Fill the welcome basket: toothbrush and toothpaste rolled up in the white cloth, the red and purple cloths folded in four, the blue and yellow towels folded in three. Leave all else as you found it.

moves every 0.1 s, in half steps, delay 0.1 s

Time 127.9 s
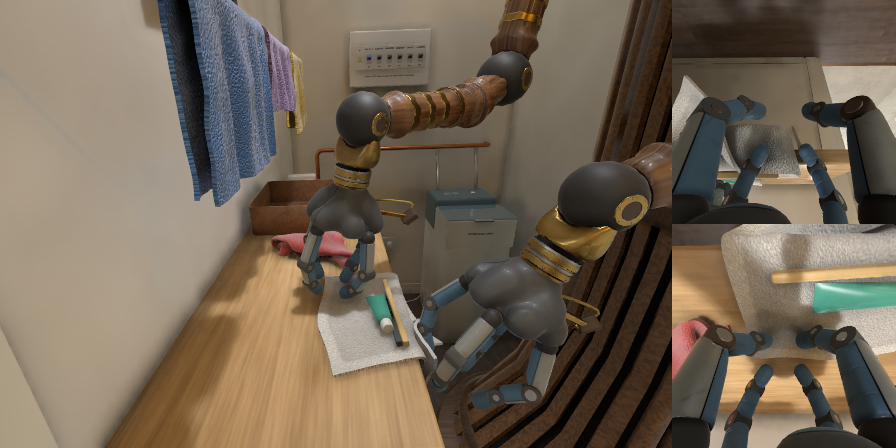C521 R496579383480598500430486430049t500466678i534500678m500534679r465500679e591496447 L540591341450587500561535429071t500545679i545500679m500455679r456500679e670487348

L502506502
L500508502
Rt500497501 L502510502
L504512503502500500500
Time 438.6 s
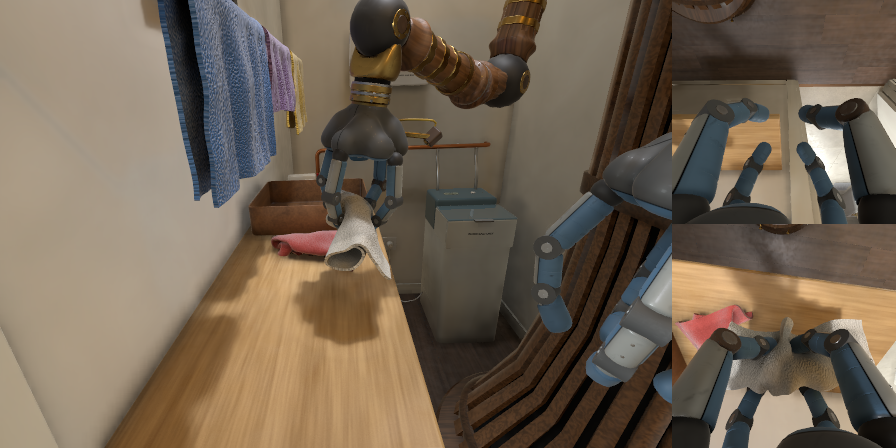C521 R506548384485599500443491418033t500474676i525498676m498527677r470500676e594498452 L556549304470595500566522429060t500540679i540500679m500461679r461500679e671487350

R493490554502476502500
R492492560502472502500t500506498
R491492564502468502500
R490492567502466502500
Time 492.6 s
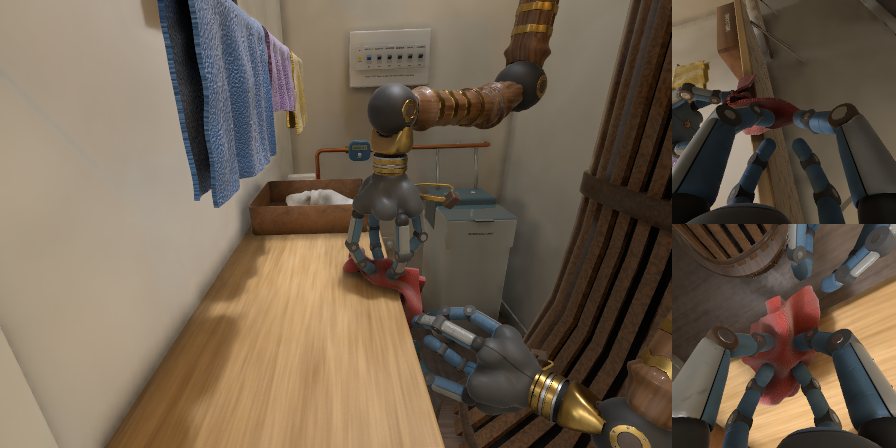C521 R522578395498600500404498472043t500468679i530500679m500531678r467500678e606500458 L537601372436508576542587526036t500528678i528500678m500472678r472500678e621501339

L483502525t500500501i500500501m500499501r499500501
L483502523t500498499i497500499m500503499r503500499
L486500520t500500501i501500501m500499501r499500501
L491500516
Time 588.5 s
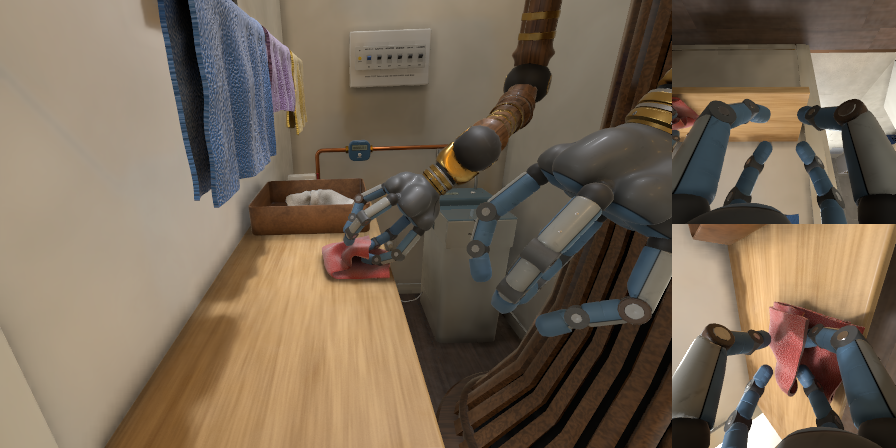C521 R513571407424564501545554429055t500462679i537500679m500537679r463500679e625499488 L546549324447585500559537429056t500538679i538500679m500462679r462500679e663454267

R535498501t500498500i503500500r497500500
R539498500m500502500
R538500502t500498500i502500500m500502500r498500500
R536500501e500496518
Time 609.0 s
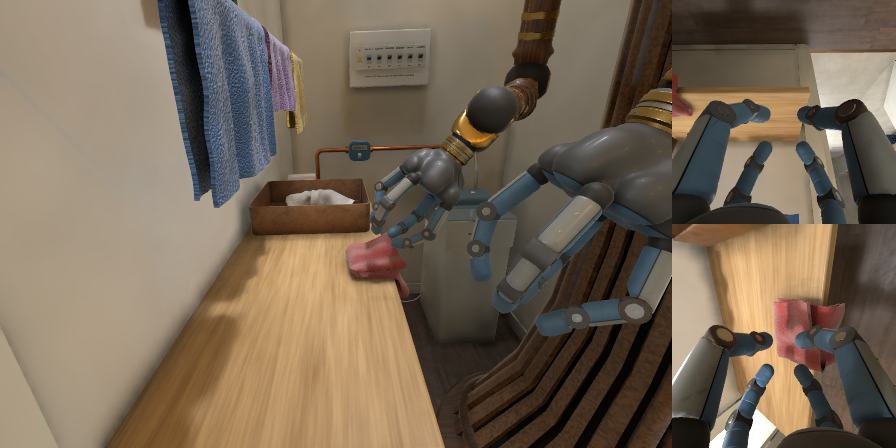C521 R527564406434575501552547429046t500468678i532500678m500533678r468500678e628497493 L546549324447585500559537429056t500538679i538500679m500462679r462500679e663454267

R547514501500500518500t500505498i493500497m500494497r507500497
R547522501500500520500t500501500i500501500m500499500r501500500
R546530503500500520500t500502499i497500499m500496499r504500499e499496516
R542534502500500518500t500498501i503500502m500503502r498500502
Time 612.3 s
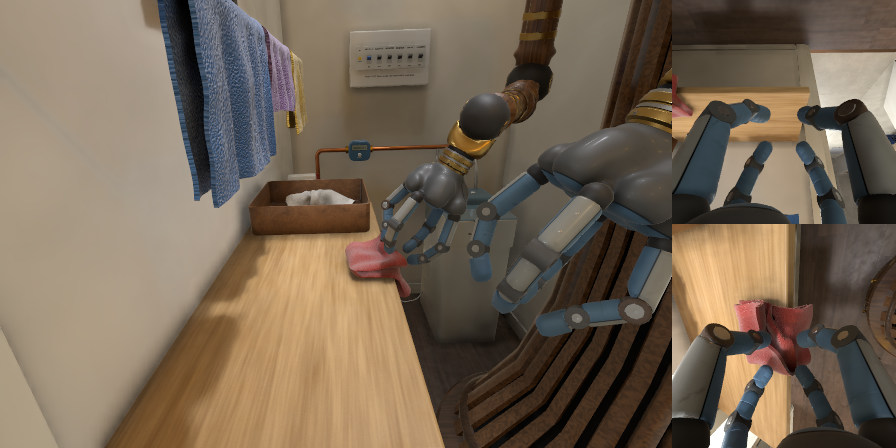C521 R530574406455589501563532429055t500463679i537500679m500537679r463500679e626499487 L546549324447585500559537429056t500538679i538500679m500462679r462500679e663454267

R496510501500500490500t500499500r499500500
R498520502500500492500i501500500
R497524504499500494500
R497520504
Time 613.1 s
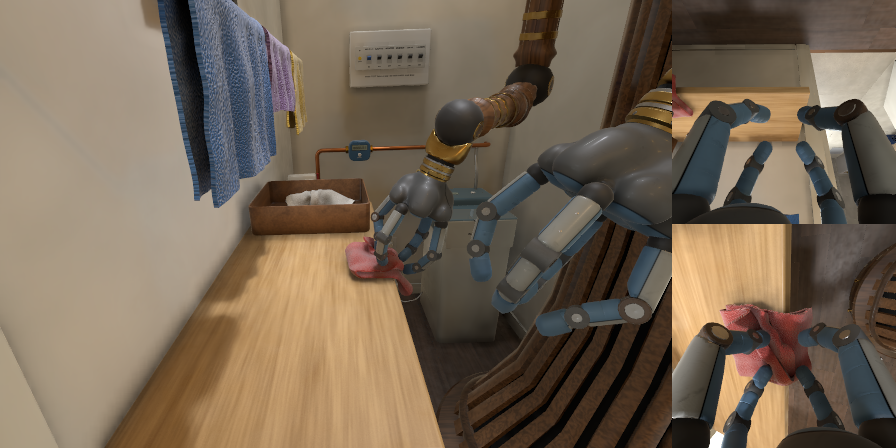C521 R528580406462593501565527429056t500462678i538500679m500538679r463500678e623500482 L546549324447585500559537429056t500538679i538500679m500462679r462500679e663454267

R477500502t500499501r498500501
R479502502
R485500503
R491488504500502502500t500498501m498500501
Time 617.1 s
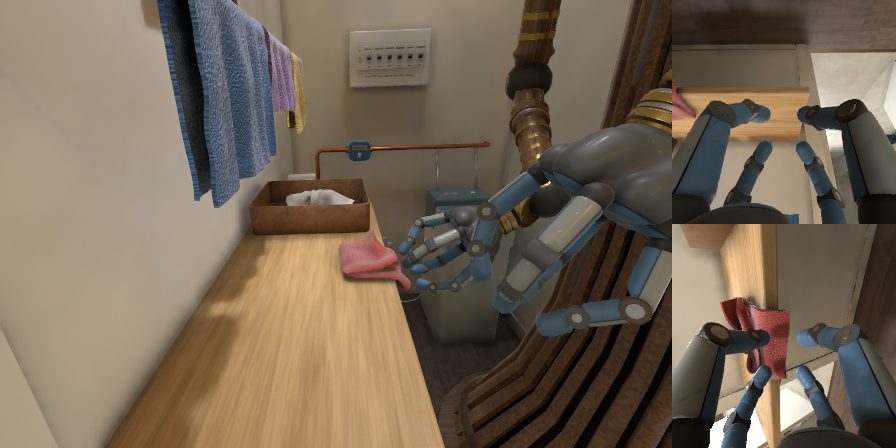C521 R539586406413549501534562429061t500460679i540500679m500540679r460500679e627498491 L546549324447585500559537429056t500538679i538500679m500462679r462500679e663454267

R498504502500500510500t500494500i507500500m500507500r493500500
R498502502500500508500t500497500i503500500m500503500r497500500
R495502503500500508500t500493500i507500500m500507500r493500500
R495500503498500508500t500498500i502500500m500502500r497500500
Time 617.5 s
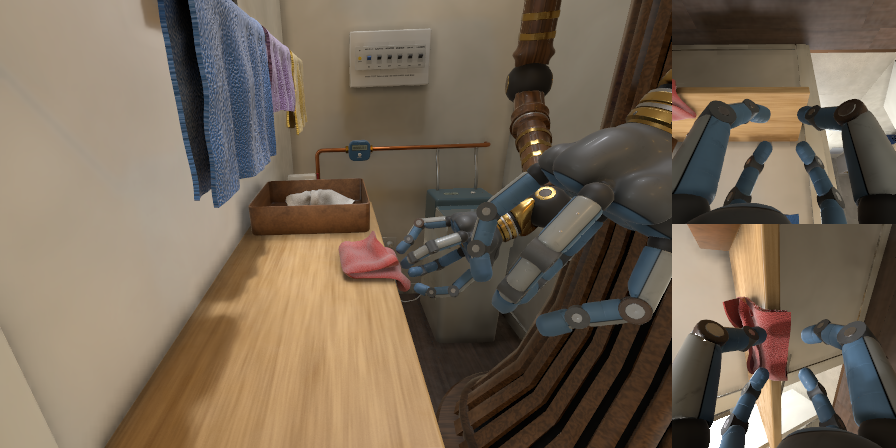C521 R538586406409542501529565430073t500454679i546500679m500546679r454500679e626499488 L546549324447585500559537429056t500538679i538500679m500462679r462500679e663454267

R496500501498500508500t500494500i507500500m500506500r493500500
R496498501500500508500t500498500i503500500m500503500r497500500
R496496501500500508500t500493500i507500500m500507500r494500500
R494496501500500508500t500498500i502500500m500503500r498500500
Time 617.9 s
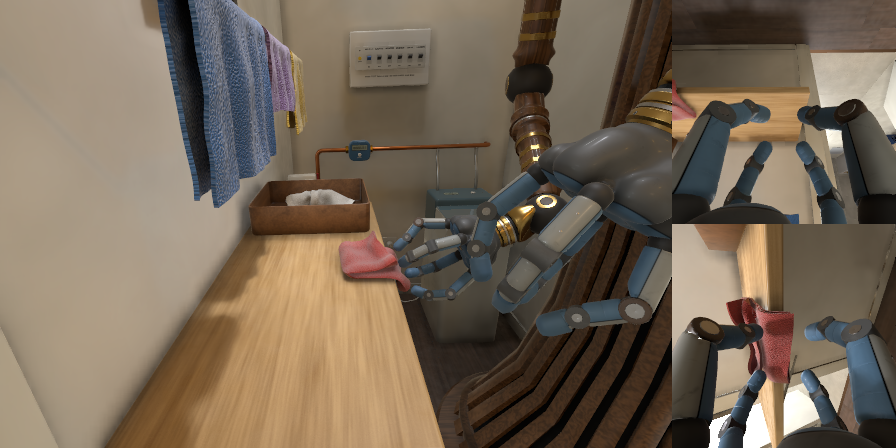C521 R537586406407537501526566429082t500449679i551500679m500551679r449500679e625499487 L546549324447585500559537429056t500538679i538500679m500462679r462500679e663454267

R491498502500500508500t500494500i506500500m500507500r494500500
R491496502498500508500t500498500i502500500m500502500r497500500
R491496502499500506500t500493500i507500500m500506500r493500500
R487496502t500498500i502500500m500502500r498500500
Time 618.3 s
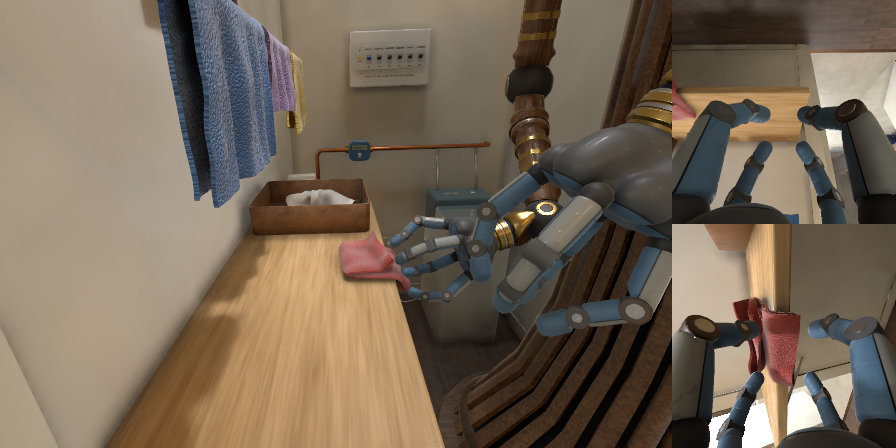C521 R535585406405532501522567429093t500444679i556500679m500556679r444500679e624500485 L546549324447585500559537429056t500538679i538500679m500462679r462500679e663454267

R479498502t500496500i505500500m500505500r496500500
R473498501i503500500m500503500
R473498501t500497500i503500500m500503500r497500500
R479500502t500501500i499500500m500499500r500501500
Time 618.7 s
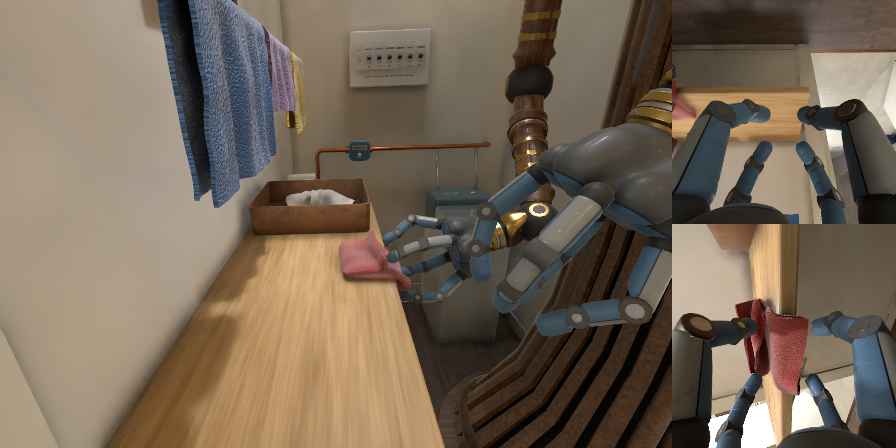C521 R530585406405531501521567429102t500439679i561500679m500561679r440500679e624500483 L546549324447585500559537429056t500538679i538500679m500462679r462500679e663454267

R491498504r501500500
R501494504t500503500i497500500m500497500r503500500
R508492502i496500499m500496499r504500499
R510492502t500506498i491500498m500491498r509500498
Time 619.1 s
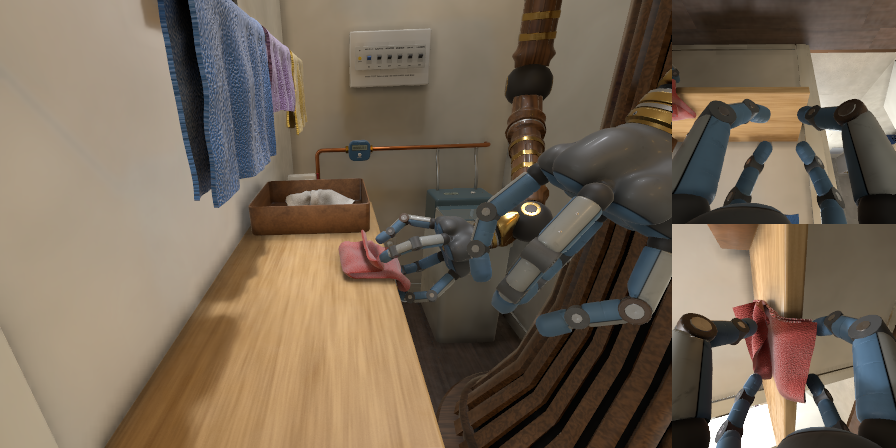C521 R528584406405532501521567429098t500441679i559500679m500559679r441500679e624500484 L546549324447585500559537429056t500538679i538500679m500462679r462500679e663454267

R510492502t500504500i497500500m500496500r503500500
R508492502t500504500i496500500m500496500r504500500
R508494502t500500501i500500501m500500501r500500501
R508496502t500504501i496500501m500496501r503500501
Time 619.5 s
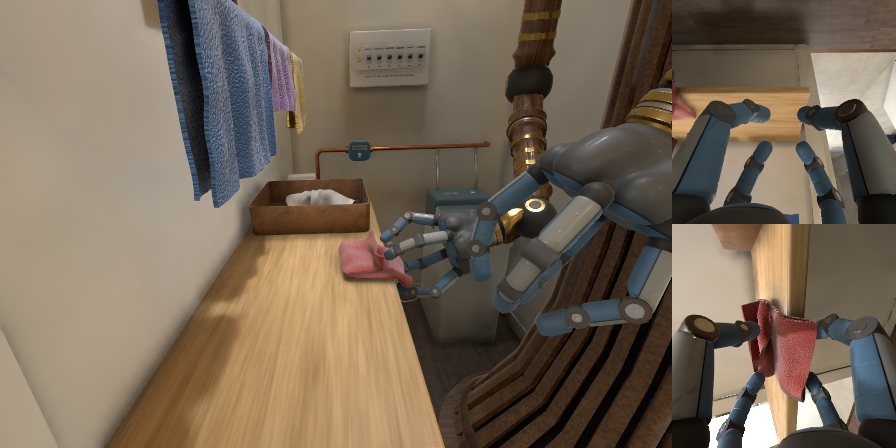C521 R530583406405532501521567429087t500446679i553500678m500553678r447500678e625499485 L546549324447585500559537429056t500538679i538500679m500462679r462500679e663454267

R506496501t500504501i496500501r504500501
R506496501t500505500i495500500m500495500
R506496501t500506500i494500500m500495500r505500500
R506496501t500506500i494500500m500495500r505500500
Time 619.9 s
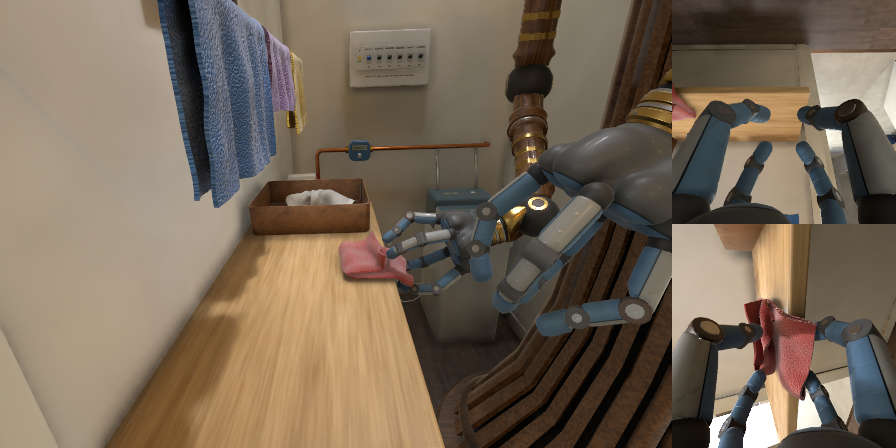C521 R531582406405532501521567429079t500451679i549500679m500549679r450500679e625499486 L546549324447585500559537429056t500538679i538500679m500462679r462500679e663454267

Rt500506500i495500500m500495500r505500500
R504498503i496500500m500495500r505500500
Rt500504499i495500499m500495499r505500499
Rt500503500i498500500m500498500r502500500
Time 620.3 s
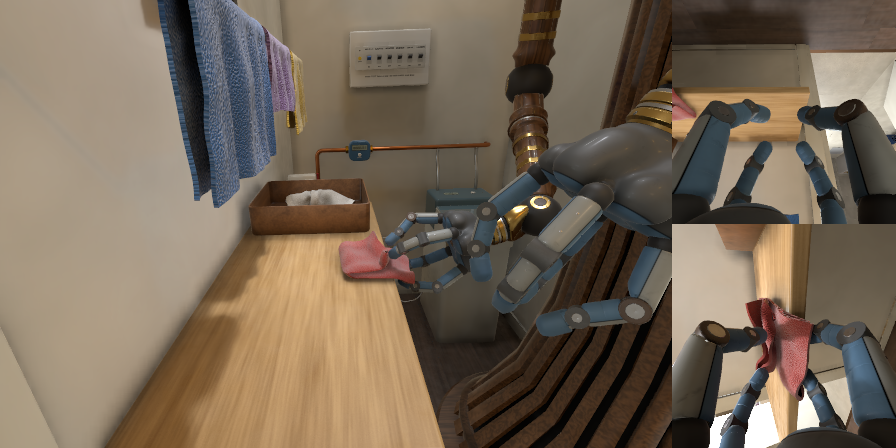C521 R532581406405531501521567429063t500459679i542500679m500542679r458500679e625499486 L546549324447585500559537429056t500538679i538500679m500462679r462500679e663454267

Rt500502499i498500499m500498499r502500499
R502498502t500506498i492500497m500492497r508500497
Rt500501500i498500500m500498500r502500500
R502500500t500501500i498500500m500499500r501500500
R502500500t500505498i493500498m500494498r507500498
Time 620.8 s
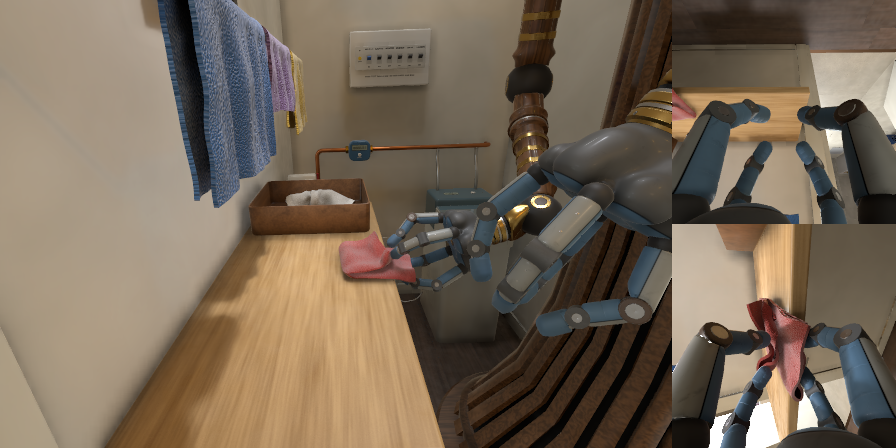C521 R532581406405531501521567429056t500462678i538500678m500538678r462500678e625499486 L546549324447585500559537429056t500538679i538500679m500462679r462500679e663454267

Rt500500501i500500501m500501500r500500501
Rt500502499i496500499m500496499r504500499
R502500502t500498502i502500502m500503502r497500502
Rt500500501i500500501r499500500
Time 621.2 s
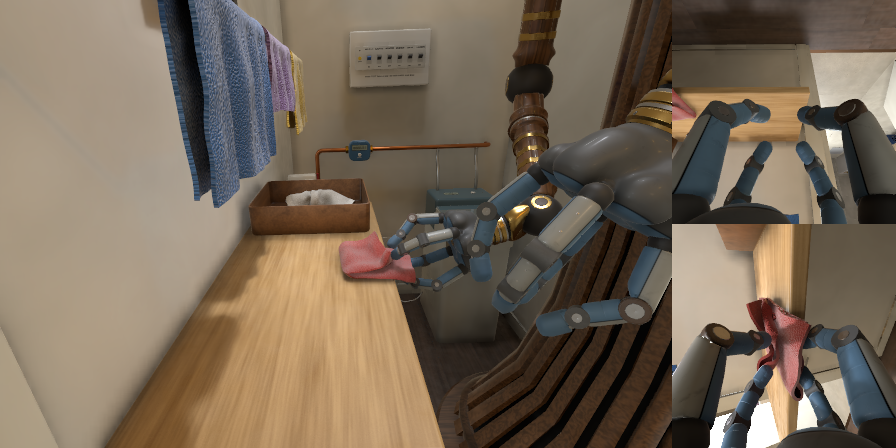C521 R532581406405531501521567429052t500464678i534500678m500536677r464500677e625499486 L546549324447585500559537429056t500538679i538500679m500462679r462500679e663454267

R502500502t500503499i495500498m500497499r505500498
R502500502t500504500i497500500m500497501r503500501
R502502502500500498500t500504501i497500501
Rm500496501r503500502
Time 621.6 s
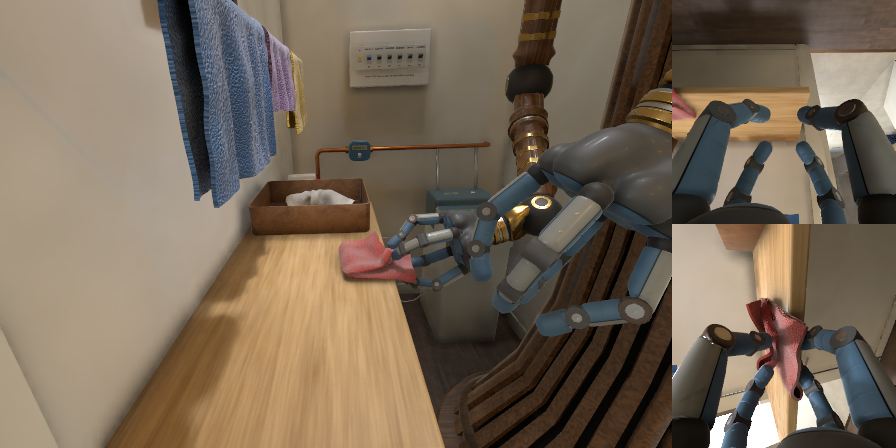C521 R532582406405532501522567429048t500467679i532500678m500535679r466500678e625499486 L546549324447585500559537429056t500538679i538500679m500462679r462500679e663454267

R502502502500500498500t500504500i496500500
Rt500506500i495500500m500493500r505500500
R502502500498500498500t500506500i495500500m500495500r505500500
R502502500499500496500t500505500i495500500m500495500r505500500
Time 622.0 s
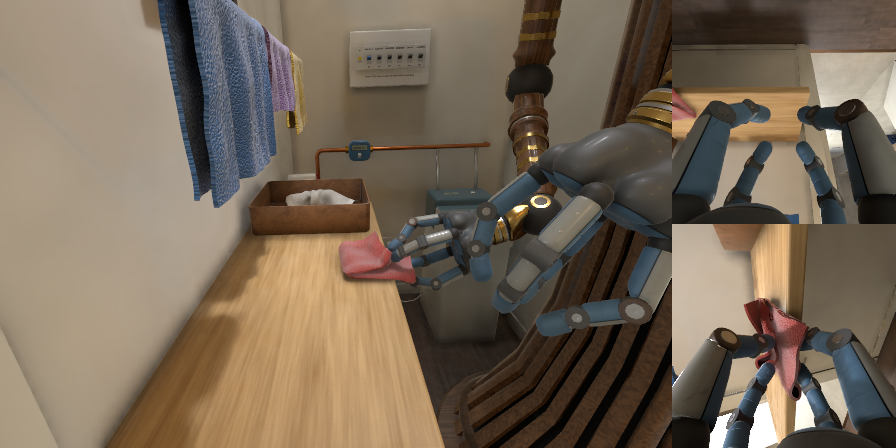C521 R532582406406533501523567429037t500473679i529500679m500529679r470500679e625499486 L546549324447585500559537429056t500538679i538500679m500462679r462500679e663454267

R502502502t500505500i495500500m500495500r506500500
R502500502500500498500t500506500i495500500m500495500r506500500
R502500502500500498500i495500500m500495500r506500500
R502502500500500498500t500505500i495500500m500495500r506500500
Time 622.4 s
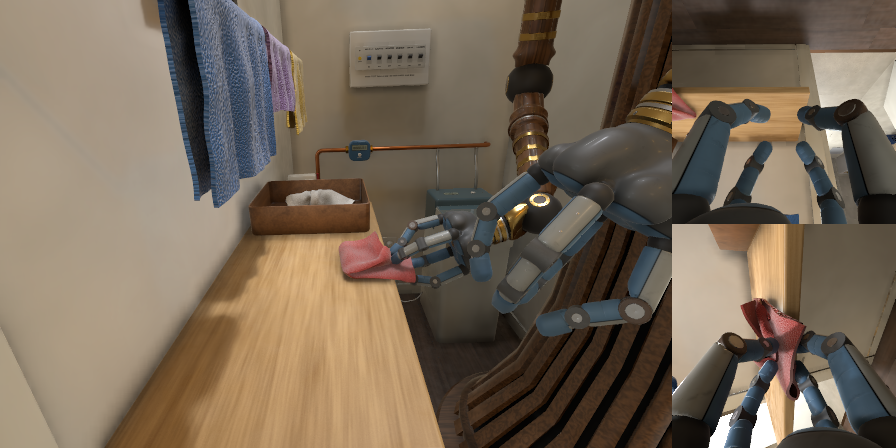C521 R532583406406535501524567429025t500479679i523500679m500524679r476500679e626499487 L546549324447585500559537429056t500538679i538500679m500462679r462500679e663454267

R502502500499500496500i494500500m500495500r506500500
Rt500505499i494500499m500494499r507500499
R502502502i494500499m500494499r507500499
R502504502t500507499i493500499m500493499r508500498
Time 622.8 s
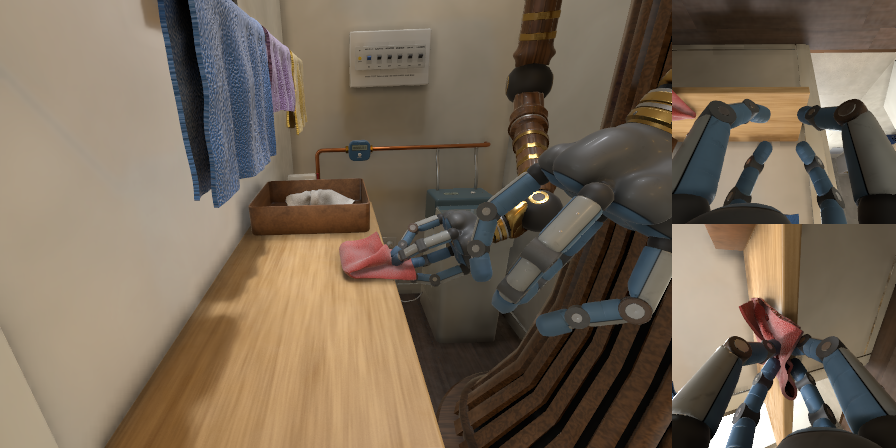C521 R532583406407537501525566429018t500482680i518500680m500520680r481500681e626499487 L546549324447585500559537429056t500538679i538500679m500462679r462500679e663454267

R502504502t500502499m500493499r504500498
R502504502i495500499m500491499
R502504502500500498500t500507497i493500496m500492496r509501496
Rt500513494i486500492m500487491r516502492
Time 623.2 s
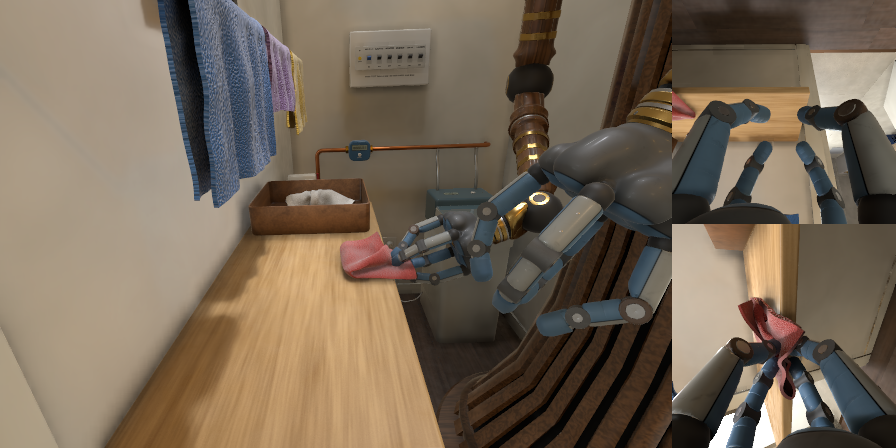C521 R533584406407537501525566429016t500481681i517500681m500517682r481498681e626499487 L547549324447585500559537429056t500538679i538500679m500462679r462500679e663454267

Rt500517491i480500488m500481487r522502488
Rt500516491i479498488m500480488r523502487
hold
Rm498483490
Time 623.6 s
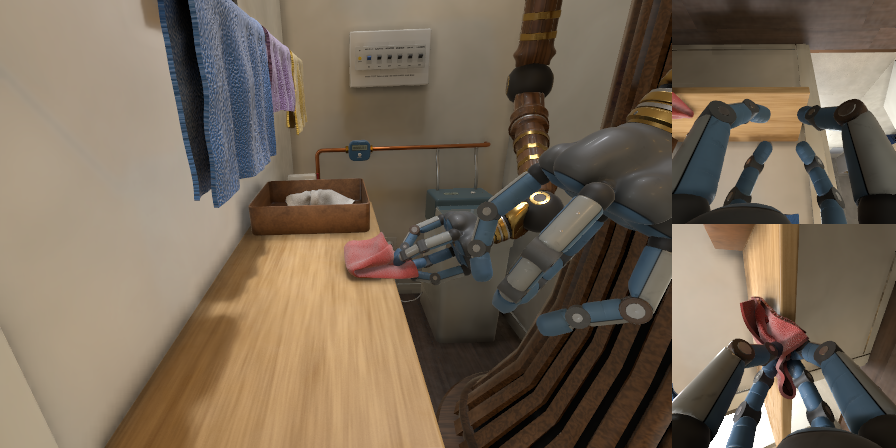C521 R533584406407537501526566429008t500486679i514504679m502513678r485497680e626499487 L547549324447585500559537429056t500538679i538500679m500462679r462500679e663454267

R497502504
R499494504501500496500
R502486502500500490500
R504474501499500485500e503494525
R506466501499500484500
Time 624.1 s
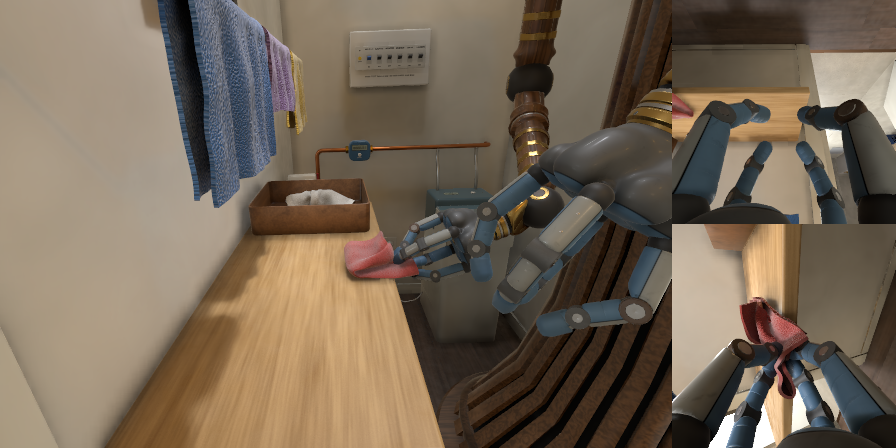C521 R533582406409542501529565429007t500486679i514504679m502513678r485498679e627498491 L546549324447585500559537429056t500538679i538500679m500462679r462500679e663454267

R506462501499500484500
R507458504500500482500
R510454502500500480500
R510450500500500480500
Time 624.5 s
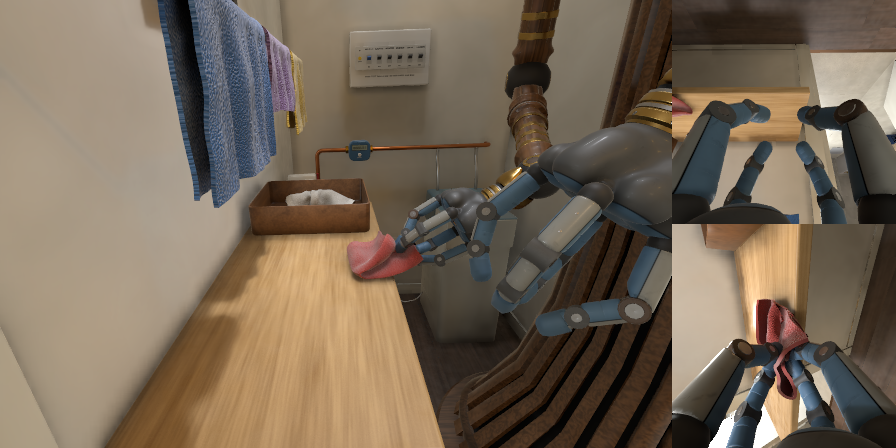C521 R535573406416554501538560429007t500486679i514504679m503513678r485498679e630496496 L546549324447585500559537429056t500538679i538500679m500462679r462500679e663454267

R510446502500500478500
R512442500501502476500
R514440501501502476500
R514440503499500475500
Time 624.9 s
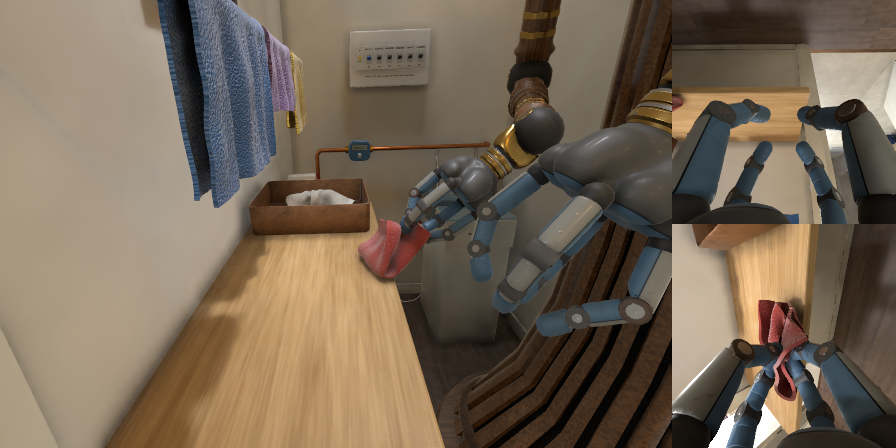C521 R538561406427569501548552429007t500486679i514504679m503513678r485498679e632496499 L546549324447585501559537429056t500538679i538500679m500462679r462500679e663454267

R511444504499500473500
R512448502501502474500
R512450500501502476500
R514454501501502476500
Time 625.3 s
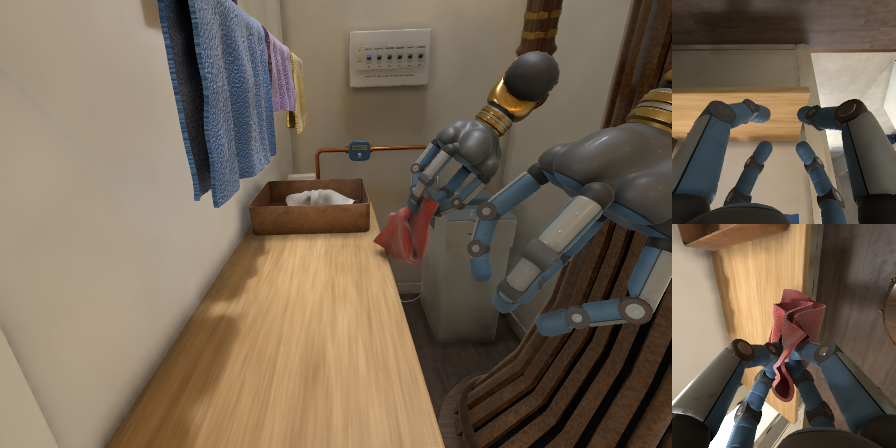C521 R541550406442582501557541429007t500487679i514504679m503513678r485498679e632496496 L546549324447585500559537429056t500538679i538500679m500462679r462500679e663454267

R516454501501500476500
R516454501501500474500
R516456503499502473500
R516458503501502476500
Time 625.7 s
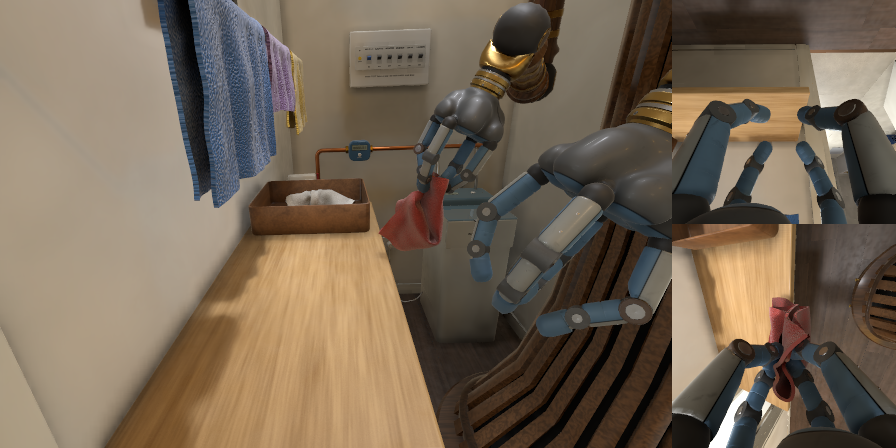C521 R546538406461592500565527429007t500487679i514504679m503513678r485499679e630498490 L546549324447585500559537429056t500538679i538500679m500462679r462500679e663454267

R514464503500502478500
R512472502500502478500
R508480502502500482500
R504488501501500486500
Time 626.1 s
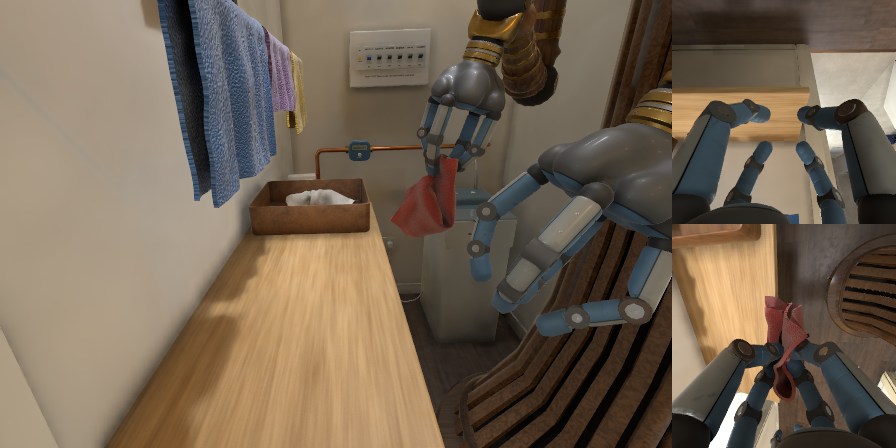C521 R549532406474597500568518429007t500487678i514504679m503513679r486499679e627500483 L546549324447585500559537429056t500538679i538500679m500462679r462500679e663454267

R498498502500502488500
R493510503502502490500
R487518504502500492500
R485522503500500492500
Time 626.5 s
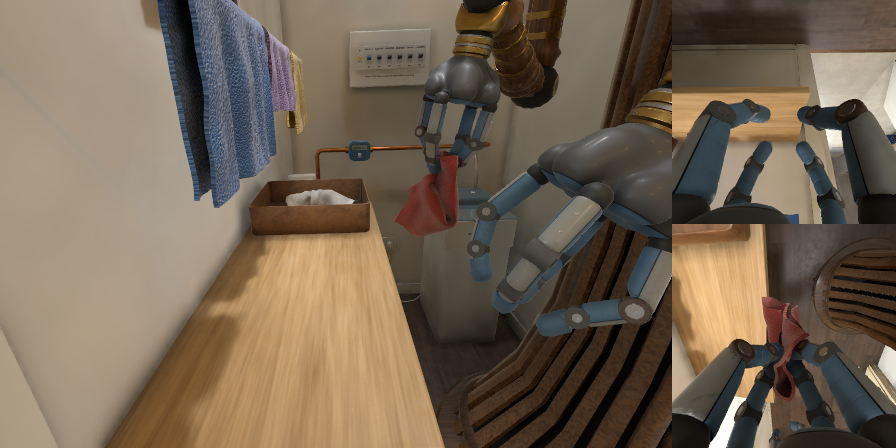C521 R548533406483598501569513429007t500487678i514504679m503514679r486499679e624500478 L546549324447585500559537429056t500538679i538500679m500462679r462500679e663454267

R485520503
R487516502500500498500
R495510503
hold
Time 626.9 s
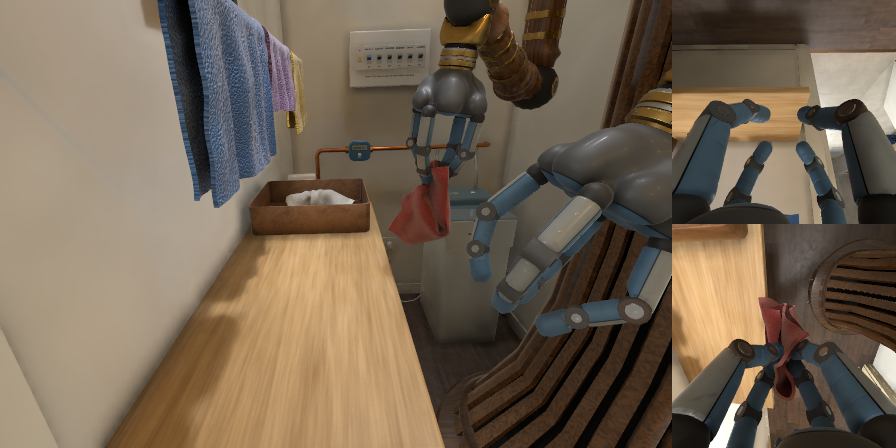C521 R545538406486599501569510429007t500487678i515504679m503514679r486499679e623501477 L546549324447585500559537429056t500538679i538500679m500462679r462500679e663454267

hold
R502498500
hold
hold
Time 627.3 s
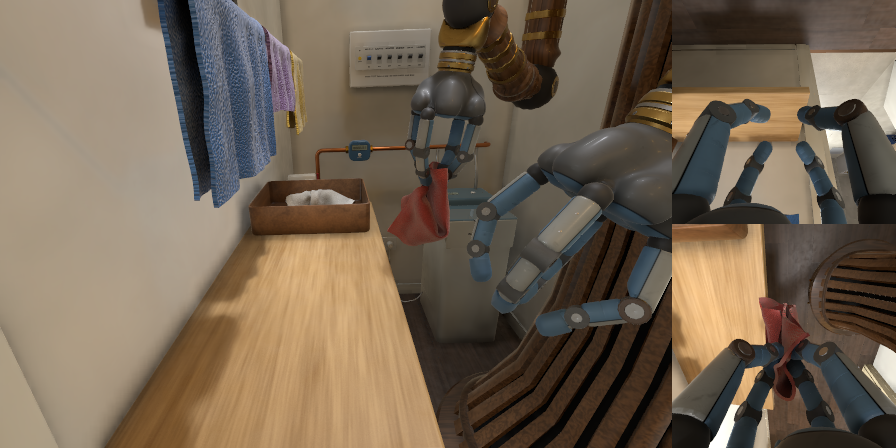C521 R545538406486599501569510429007t500487678i515504679m503514679r486499679e623501477 L546549324447585500559537429056t500538679i538500679m500462679r462500679e663454267

hold
hold
hold
hold
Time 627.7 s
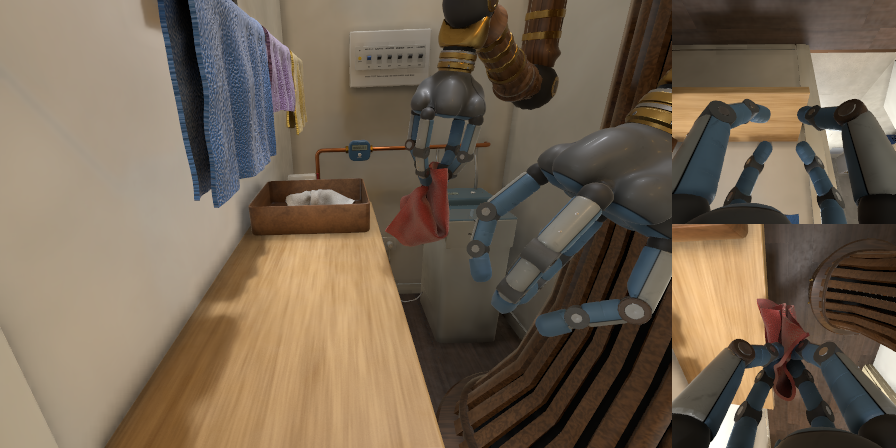C521 R545538406486599501569511429007t500487678i515504679m503514679r486499679e623501477 L546549324447585500559537429056t500538679i538500679m500462679r462500679e663454267

hold
R487500504500500502500
R472502507499500504500
R462506507498500508500
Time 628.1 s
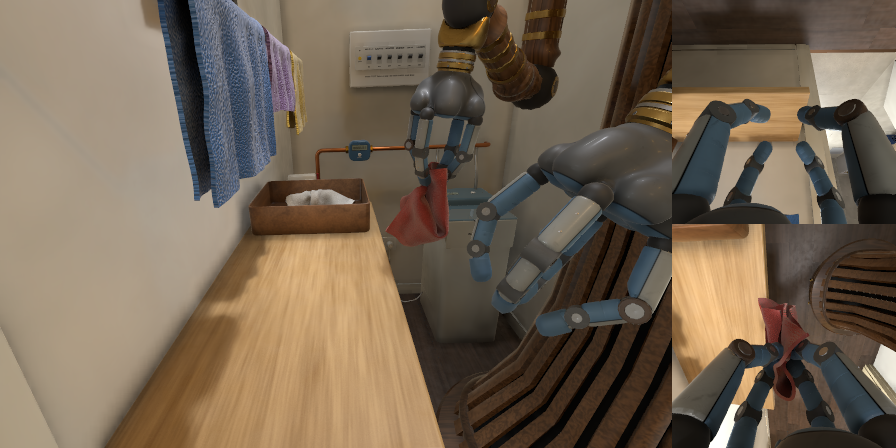C521 R542538406485599501569511429007t500487678i515504679m503514679r486499679e622501476 L546549324447585500559537429056t500538679i538500679m500462679r462500679e663454267

R458508506500500510500
R454510507499500514500
R454514507499500516500
R456516507500500518500
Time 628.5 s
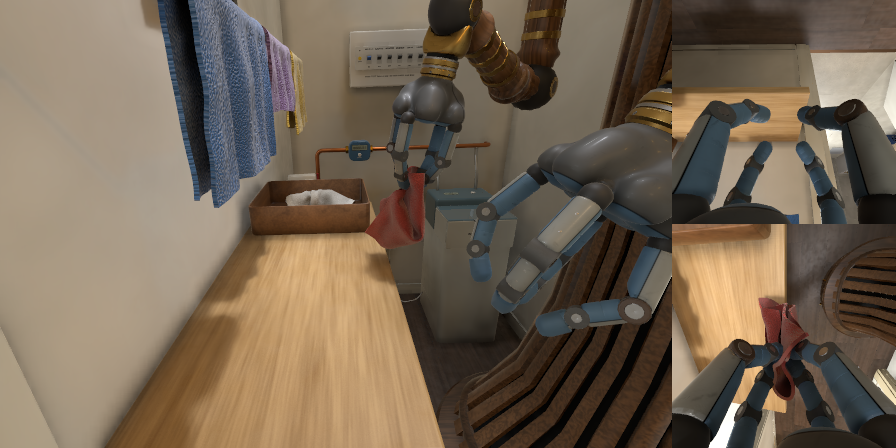C521 R532540407477597501568517429007t500487678i514504679m503513679r486499679e622501475 L546549324447585500559537429056t500538679i538500679m500462679r462500679e663454267

R460516506500500520500
R471518504500500522500e507496524
R481520504500500522500
R487526504499500524500
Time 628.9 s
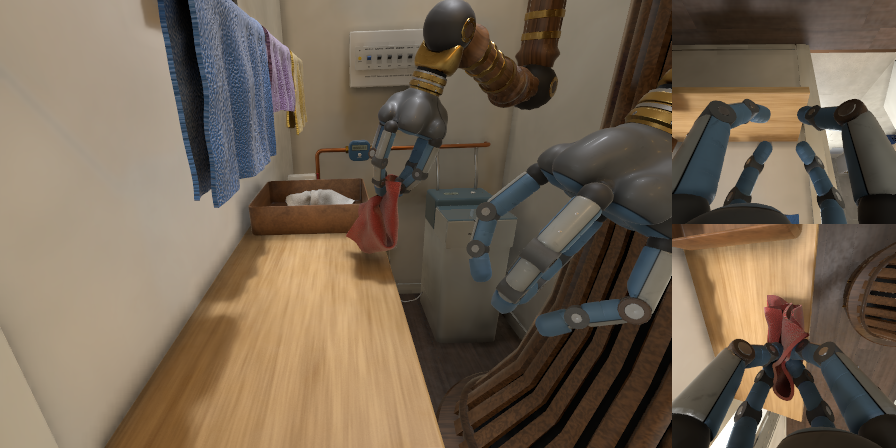C521 R523544408463593502565527429007t500487679i514504679m503513678r486498679e623500479 L546549324447585500559537429056t500538679i538500679m500462679r462500679e663454267

R493532503498500528500
R499540504500500531500
R502544502500498533500
R502546500499498535500
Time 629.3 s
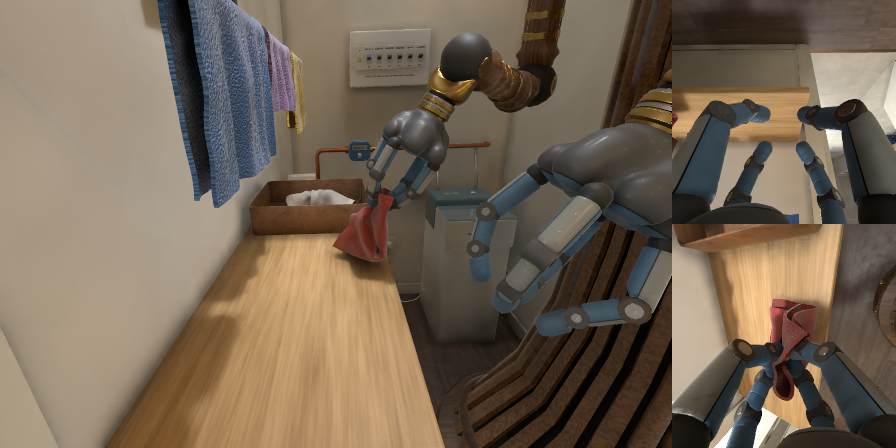C521 R521552408445584502558540429007t500486679i514504679m503513678r486498679e628499487 L546549324447585500559537429056t500538679i538500679m500462679r462500679e663454267

R504546501499500535500
R508544502500500533500
R512542502498498530500
R518542502498498528500
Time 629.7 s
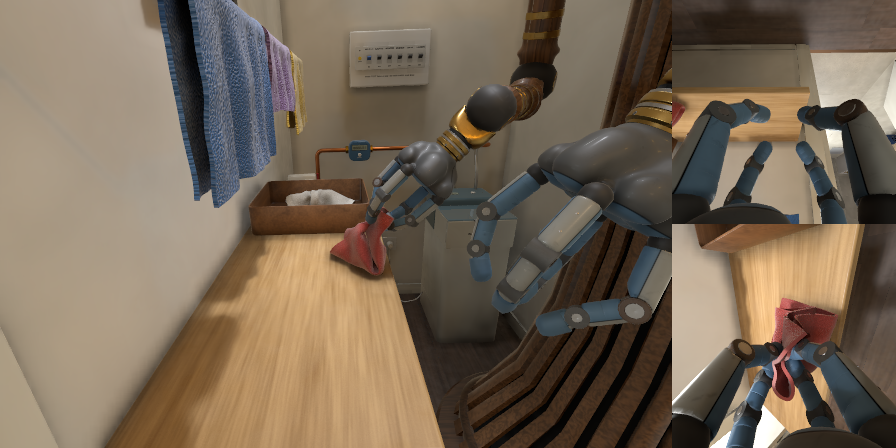C521 R520561408426568502547553429007t500486679i514504679m502512678r486497679e631497492 L546549324447585500559537429056t500538679i538500679m500462679r462500679e663454267

R522542502498500528500
R524540503498500528500
R524538501499498526500
R522534500500498522500
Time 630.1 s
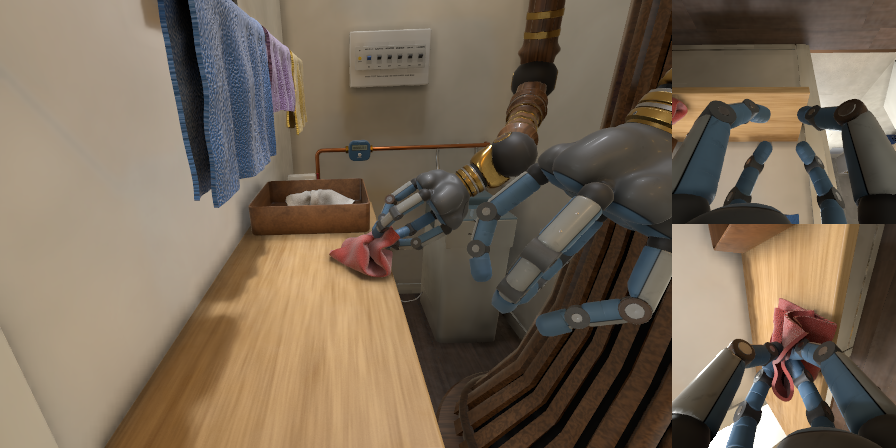C521 R524570409414551501535561429007t500486679i514503679m502512677r486497679e632497492 L546549324447585500559537429056t500538679i538500679m500462679r462500679e663454267

R520532500500500518500
R520530500501500516500
R520530504501500516500
R520530504499500514500
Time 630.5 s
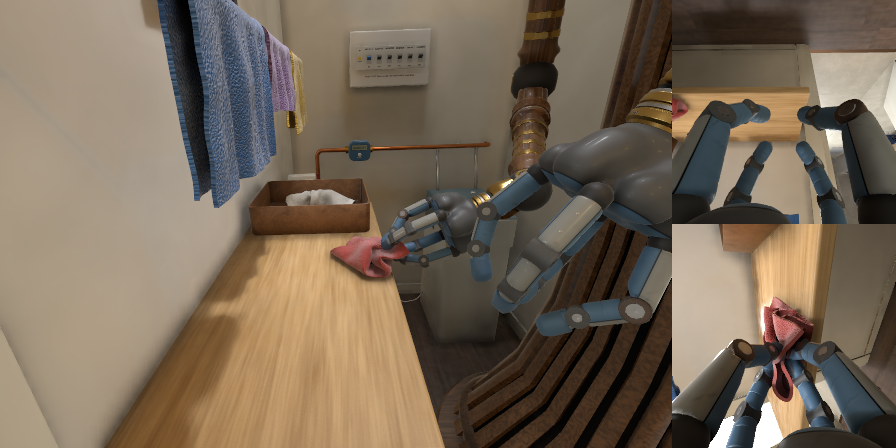C521 R529578408407536501525567430006t500486679i514503679m502512677r486497679e630498489 L546549324447585500559537429056t500538679i538500679m500462679r462500679e663454267

R518528502499500514500
R518528504500500512500
R516528503500500508500
R509520504501500506500
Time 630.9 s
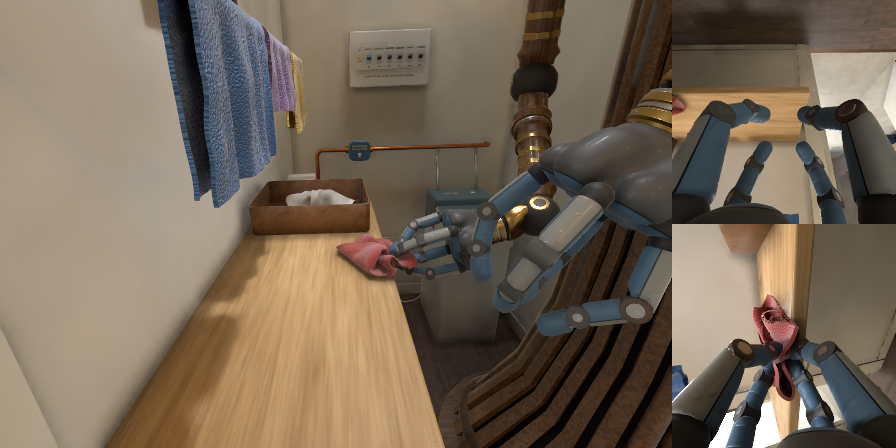C521 R532582408404527501519568429007t500485679i514503679m502512677r486496679e627499484 L547549324447585500559537429056t500538679i538500679m500462679r462500679e663454267

R505516505501500504500t500514492i482497489m497486491r518504489
R503512505500502502500t500512493i483497490m497488493r517504490
R501506504t500512494i484497491m497489494r516504491
R499504504500500498500t500509495i488497493m497492495r512504493
